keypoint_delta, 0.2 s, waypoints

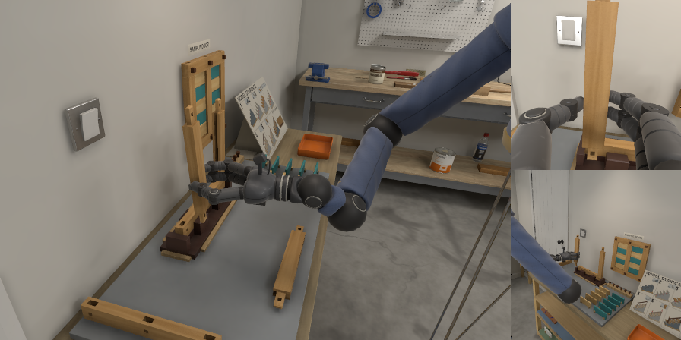R -111 400 700, -98 5 21, 20 -3 98, 33, tips 0 -29 176, 15 27 178, -15 27 178. Base. Camera 637, 2 46 89, 100 -4 0

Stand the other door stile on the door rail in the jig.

R480510498505489534505491503t500524491i500480493m500481494 B500500500
